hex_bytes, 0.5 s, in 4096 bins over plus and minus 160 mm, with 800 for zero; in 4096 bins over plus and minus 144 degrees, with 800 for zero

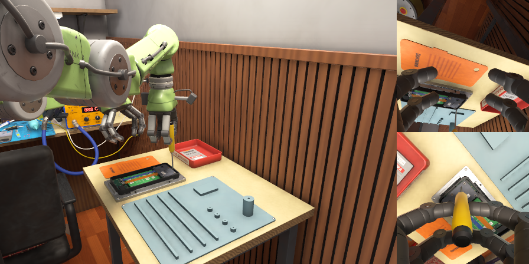R -93 288 729, 0 100 0, -13 0 -99, 11, tips 19 -14 130, 18 13 131, -18 6 130, -18 -6 130. L -224 323 863, 34 90 -26, 60 0 80, 60, tips 18 38 138, 18 -38 139, -18 -39 139, -18 38 139. Base. Camera 1218, 0 34 94, 100 0 0

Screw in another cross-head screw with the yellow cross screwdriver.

82D8217F480180048EFFF800800800800800800800800800800800800800800800800800800858800800800800800800800800800800800800800800800
